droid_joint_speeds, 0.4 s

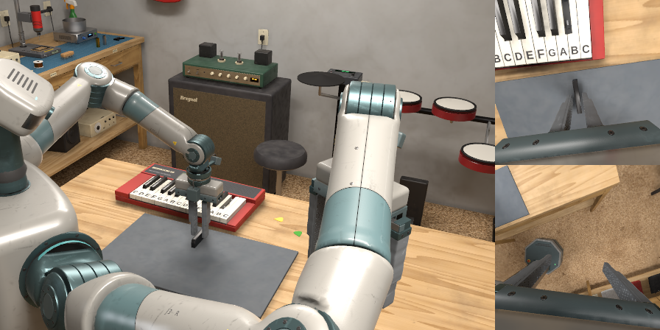R joints 165 72 -128 110 -58 115 -142, 387 -480 1272, 0 0 -100, 0 -100 0, 128. L joints 107 37 -125 103 -82 63 89, 600 228 899, 0 0 -100, 48 -88 0, 24. Torso joints 709. Base. Camera -162 -900 1776, 57 69 -44, 78 -63 2

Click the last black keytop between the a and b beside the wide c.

[0.00, 0.00, 0.00, 0.00, 0.00, 0.00, 0.00, 0.00, 0.00, 0.00, 0.00, -0.01, 0.00, 0.00, 0.00, 1.00, 0.000, 0.000, 0.000, 0.000]
